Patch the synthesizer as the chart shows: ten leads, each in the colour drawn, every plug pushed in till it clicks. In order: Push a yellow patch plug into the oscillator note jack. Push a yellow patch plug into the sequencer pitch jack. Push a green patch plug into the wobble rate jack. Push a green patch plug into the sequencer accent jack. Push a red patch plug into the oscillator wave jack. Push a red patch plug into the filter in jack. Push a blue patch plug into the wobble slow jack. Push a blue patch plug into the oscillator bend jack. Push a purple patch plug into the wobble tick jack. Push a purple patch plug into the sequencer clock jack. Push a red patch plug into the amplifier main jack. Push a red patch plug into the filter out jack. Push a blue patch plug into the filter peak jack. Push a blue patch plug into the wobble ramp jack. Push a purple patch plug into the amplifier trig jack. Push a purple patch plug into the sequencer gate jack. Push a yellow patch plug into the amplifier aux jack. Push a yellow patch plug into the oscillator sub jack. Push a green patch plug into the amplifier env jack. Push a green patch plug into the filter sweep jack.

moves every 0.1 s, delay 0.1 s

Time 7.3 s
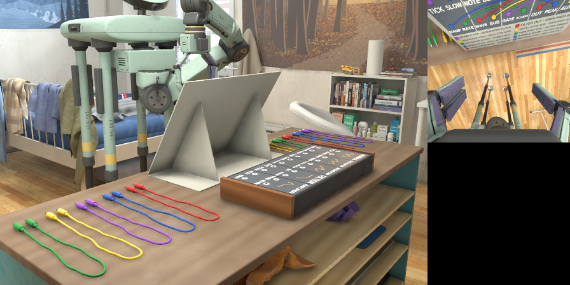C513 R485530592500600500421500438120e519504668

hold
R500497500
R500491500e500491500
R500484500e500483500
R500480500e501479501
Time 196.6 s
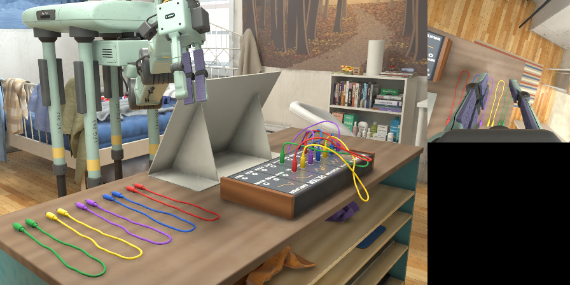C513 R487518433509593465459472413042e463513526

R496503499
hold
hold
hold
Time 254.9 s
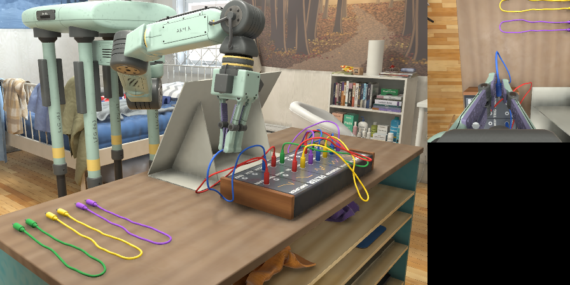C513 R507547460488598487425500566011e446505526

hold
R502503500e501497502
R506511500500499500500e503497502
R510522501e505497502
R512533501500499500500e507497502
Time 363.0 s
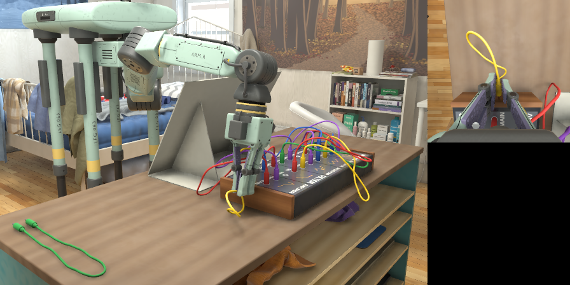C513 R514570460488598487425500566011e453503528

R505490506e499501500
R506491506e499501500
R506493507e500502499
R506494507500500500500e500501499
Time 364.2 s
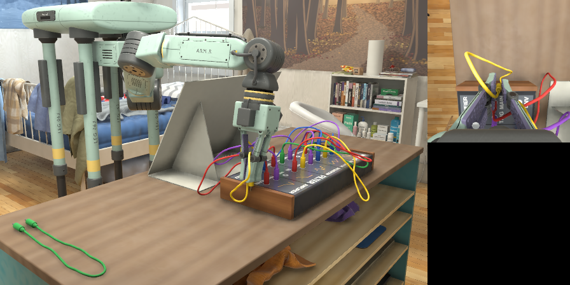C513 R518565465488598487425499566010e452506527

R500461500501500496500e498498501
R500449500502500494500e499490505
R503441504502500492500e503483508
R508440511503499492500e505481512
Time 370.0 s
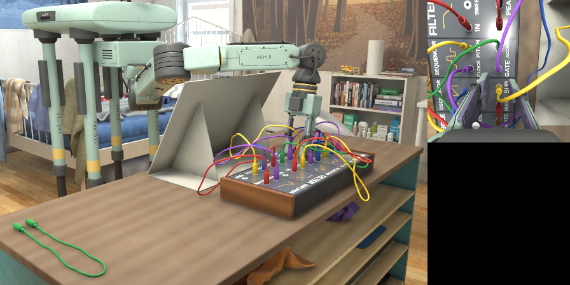C513 R555568527488598486425500566041e472512529

hold
R499498500
R497491496
R495480493
R496464494
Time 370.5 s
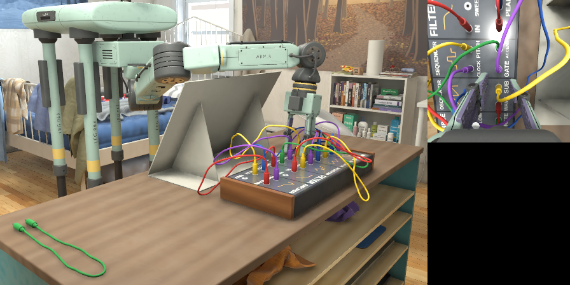C513 R555567526488598486425500566041e472511529

R499451498e501478510
R501445501e505474514
R502447502e508477515
R502457502e508483513
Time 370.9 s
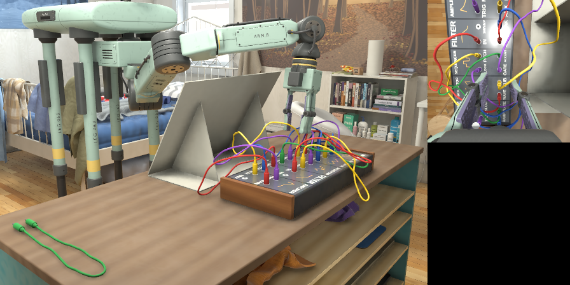C513 R554549525489598486425500566041e472504533

R502471502e507488510
R501485501
hold
hold
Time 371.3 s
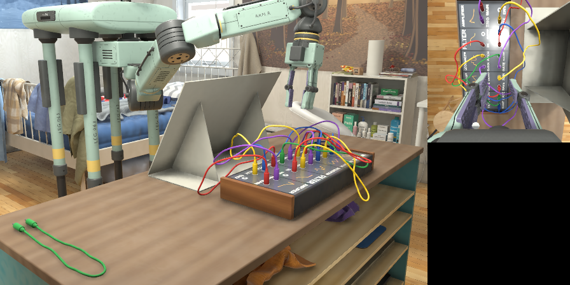C513 R555535525489598487425500566041e474498537

hold
hold
hold
hold
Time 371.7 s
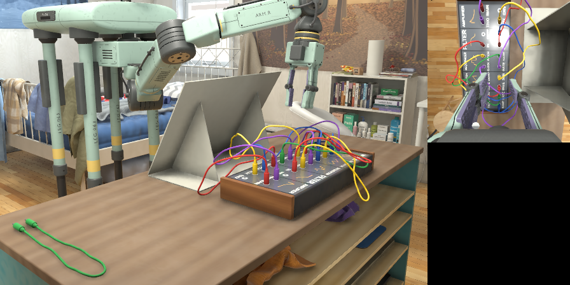C513 R555535525488598486425500566041e474498537

R500493499504498495500
R499486498507495489476
R490479489510491485500
R479478479510486484500
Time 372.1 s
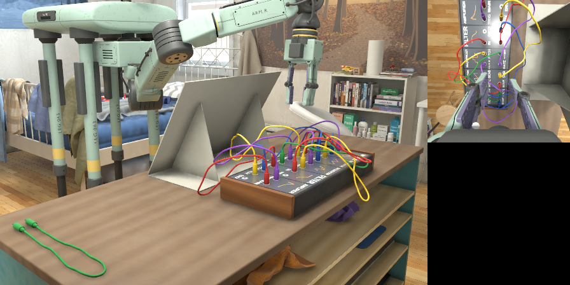C513 R555533525496599491423502564041e471499535

R464485465506483490500e453507483
R455495457500483497500e458506488
R450500452497483501500e462507491
R450501451497482502500e466508493
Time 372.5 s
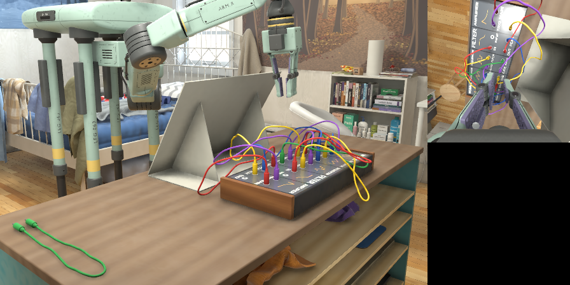C513 R542527513511599499412510546017e453501529

R448501450497482502500e467506495
R449501451497482502500e471506496
R448501451496482502500e473507497
R449501450496482502500e477506498
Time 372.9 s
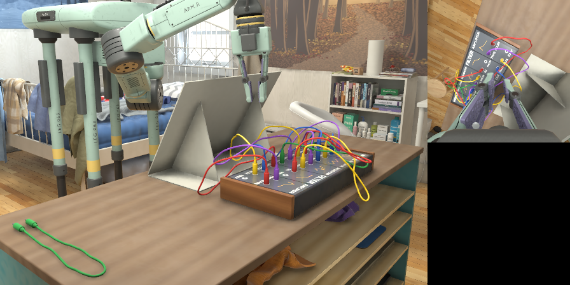C513 R521527493509600498403510522017e440504527

R450501452496483502500e480505500
R448502452496482502500e482504500
R446505455497482502500e482505500
R445507459497482502500e482505500
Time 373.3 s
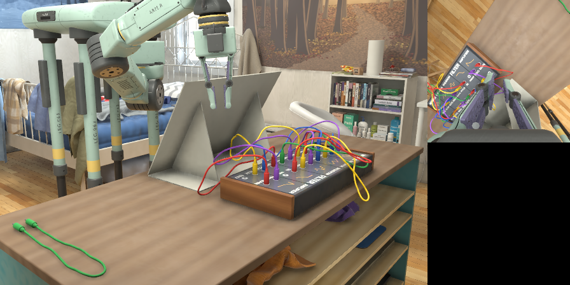C513 R500528473508600495400508496017e431507526

R443510463498482502500e481507501
R441513466498482502500e480508501
R438517470499482503500e478509502
R439520476499483503500e476510502
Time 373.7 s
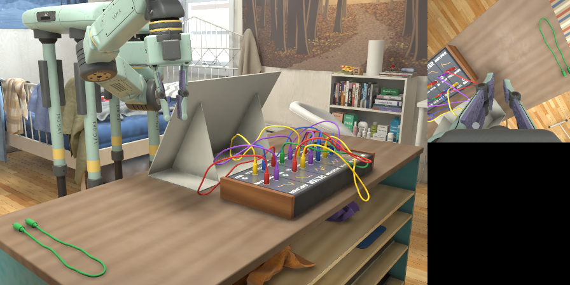C513 R476531457508600495404506471017e423509526

R437523482500483503500e473512503
R436526485501484503500e473513504
R435527487501484504500
R438527489501484504500
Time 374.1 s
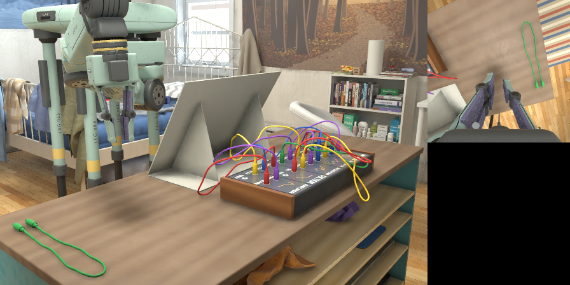C513 R450541449505600497414503449017e413514527

R436528489501484504500
R439528490502485503500
R448533491501487502500
R460539493501490502500e486516504
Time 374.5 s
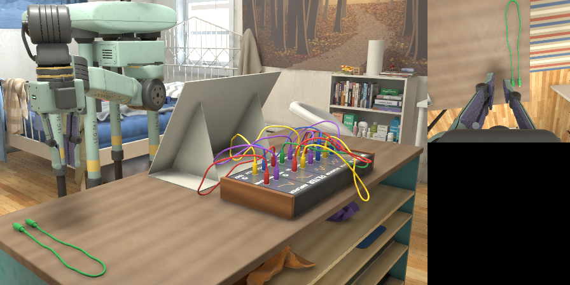C513 R424552445501600500427501432017e405520529

R478538496500494502500
R492529498
R499516500
R500505500
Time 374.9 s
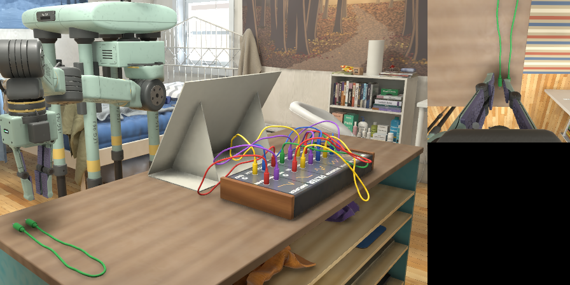C513 R413566443499600501434500425017e400526529

hold
hold
hold
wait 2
R497507502
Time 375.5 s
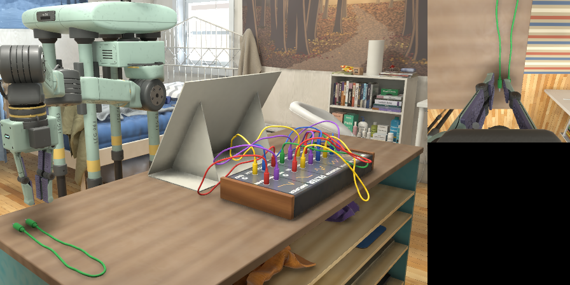C513 R413568443499600500434500425017e400527530

R494515504
R491522505500500499500
R493524505
R494524504
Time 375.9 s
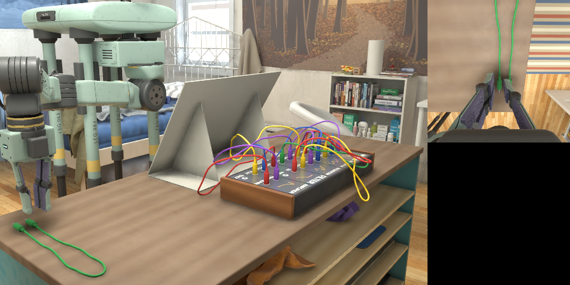C513 R411574444500600500434500425017e396530531

R498521502
R499515501e496506502
R500509500500500500492e498501501
hold
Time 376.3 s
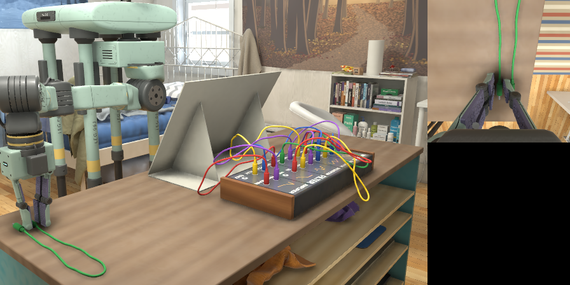C513 R410582445500600500434500425017e393535533

hold
hold
R500500499
hold
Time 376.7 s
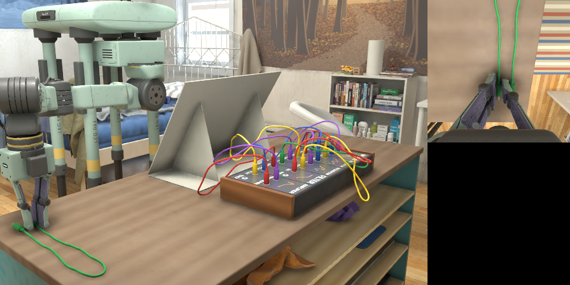C513 R410582445500600500434500425011e392535533

R500498500
R500489500
R500476500500502500500
R500459500499508499500
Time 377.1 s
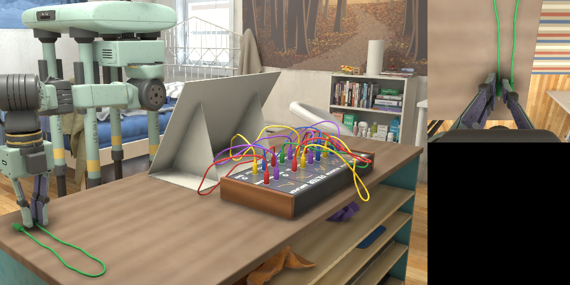C513 R410579445500600500434500425011e393534533

R503447500499515499500
R514443502498523499500e511470500
R530447504497529499500e511471501
R549465508497531499500e508481501
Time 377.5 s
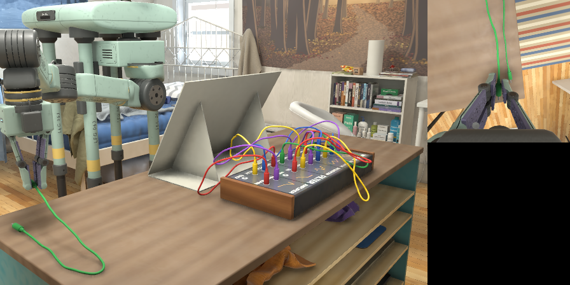C513 R413558445501600497417499444011e396525532

R563484510497529500500
R569495511497527500500
R570497511497527500500
R571496511497527500500e526496489
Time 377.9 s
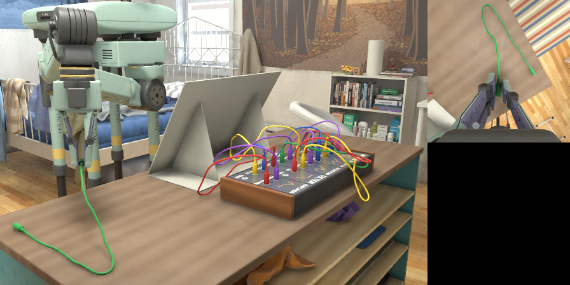C513 R438551449499600492402497481011e400520531

R569496511497527500500e530493489
R569496511497527499500e535492489
R569497511497527499500e540493489
R570497511497527500500e547493490
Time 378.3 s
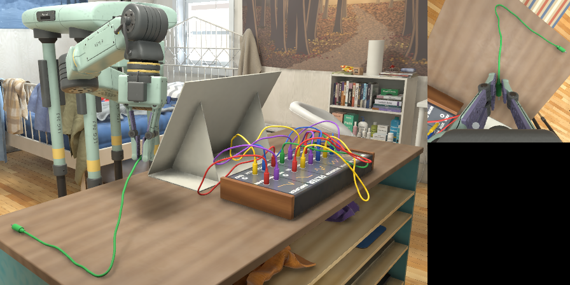C513 R467550454495599489402497519011e412517526

R570496511497527500500e551493492
R566496511497525500500e554494494
R560496510497523500500e553496497
R546497507497518500500e541497501
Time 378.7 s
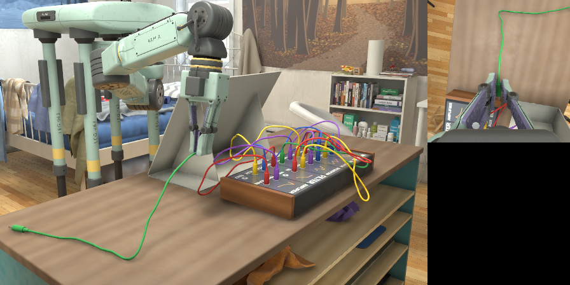C513 R495548458490599488415498553011e433515523

R534498505498513499500
R517499503499507499500
hold
R500500500499500500500
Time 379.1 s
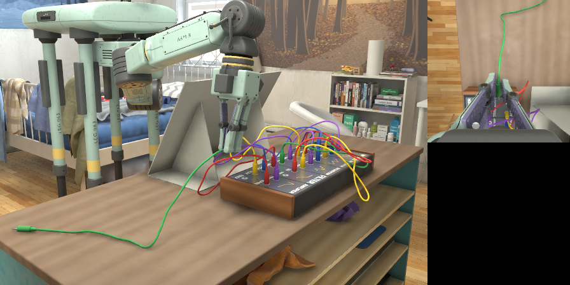C513 R507547460488599488425499566011e447514523

hold
hold
hold
R501501500
R505505501500499500500e502497501
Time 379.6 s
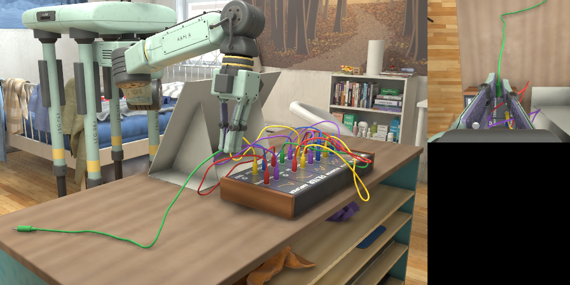C513 R507548460488598487425500566011e447514523

R510512502500498501500e504493503
R514518502499497501500e505491504
R515523503500497501500e506490505
R512527502500497500500e505488505
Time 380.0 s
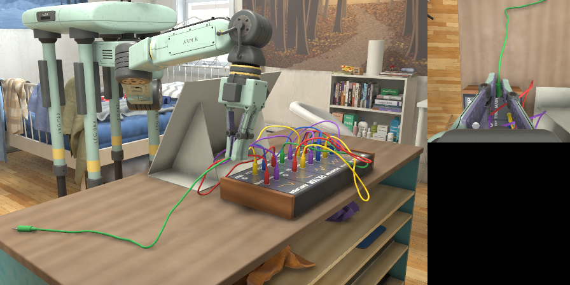C513 R511553461488598486423499564011e448512524

R509528501500499500500e505486506
R504529500e505486506
R501527499500502499500e504487506
R496522496500503499500e503490505
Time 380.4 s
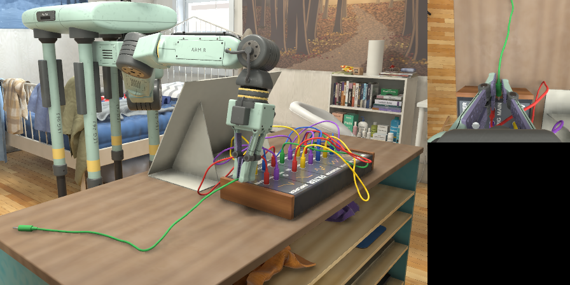C513 R514565461487598486422499563011e451507526

R495516496500503499500e502492504
R495511497500502499500e501493503
R497506498e500495503
hold
